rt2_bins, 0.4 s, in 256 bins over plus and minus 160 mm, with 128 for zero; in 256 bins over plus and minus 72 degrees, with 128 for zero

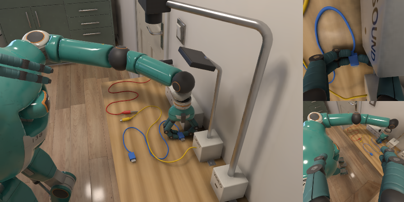R 271 -177 395, 17 75 -64, 98 -21 1, 126, tips 0 -75 146, 12 74 147, -12 74 147. L 641 59 0, 1 -1 -100, 98 19 1, 14, tips 0 17 130, 12 -13 130, -12 -14 131. Base. Camera 629 -630 680, -11 79 -60, 99 13 -1

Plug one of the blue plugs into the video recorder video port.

0 128 128 128 128 128 128 0 128 128 128 128 128 128 128 128 128 128 128 128 128 128 128 195 128 138 130 128 117 129 128 117 129 128 128 128
